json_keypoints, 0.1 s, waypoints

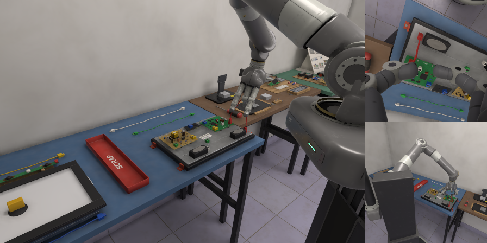R 147 -521 988, 7 -4 -100, 49 87 0, 22, tips 0 -25 157, 30 120 161, 0 21 159, -30 123 158. Base. Camera 441 544 1447, 0 -89 -46, -100 -1 3
{"arm": {"points": [138.6, -516.7, 1107.3, 136.8, -539.3, 987.6, 157.5, -502.7, 987.8], "thumb": [0.0, -24.7, 157.0], "index": [30.3, 119.8, 161.4], "middle": [0.0, 20.6, 158.8], "ring": [-30.3, 123.3, 158.1]}, "base": [0.0, 0.0, 0.000]}

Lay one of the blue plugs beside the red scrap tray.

{"arm": {"points": [177.1, -471.7, 1130.6, 182.7, -505.4, 1013.4, 192.2, -461.3, 1009.9], "thumb": [0.0, -25.4, 158.5], "index": [30.3, 125.4, 156.2], "middle": [0.0, 22.8, 160.5], "ring": [-30.3, 125.0, 157.2]}, "base": [-0.4, 0.0, 0.000]}
